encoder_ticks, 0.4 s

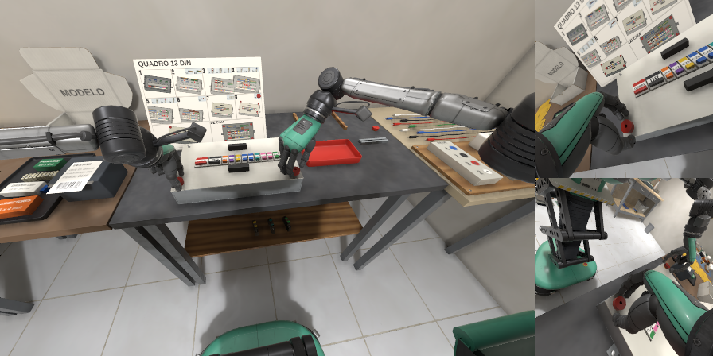R joints 103 44 -100 79 132 -84 -90, 499 -157 81, 0 0 -100, -52 86 0, 37, tips 15 21 124, 23 72 125, 7 73 125, -10 40 66, -21 39 60. L joints 118 53 -113 123 59 -73 88, 497 162 81, -1 -1 -100, -98 -21 2, 37, tips 15 -21 125, 24 -73 125, 7 -72 126, -10 -40 66, -21 -39 59. Torso joints 231. Base. Head -9 38. Camera 145 -14 423, 68 -12 -72, -15 -99 2
3222,2544,913,2947,3549,1096,1025,37,15,21,124,23,72,125,7,73,125,-10,40,66,-21,39,60,3391,2655,757,3444,2721,1219,3052,37,15,-21,125,24,-73,125,7,-72,126,-10,-40,66,-21,-39,59,231,0,0,2048,1947,2481

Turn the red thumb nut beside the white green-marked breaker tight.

3224,2344,881,2776,3461,795,524,22,15,29,123,23,70,125,6,69,124,-10,40,65,-21,39,59,3334,2440,802,3261,2882,883,3577,34,15,-23,125,24,-72,125,7,-71,126,-10,-40,66,-21,-39,59,233,0,0,2048,1948,2481
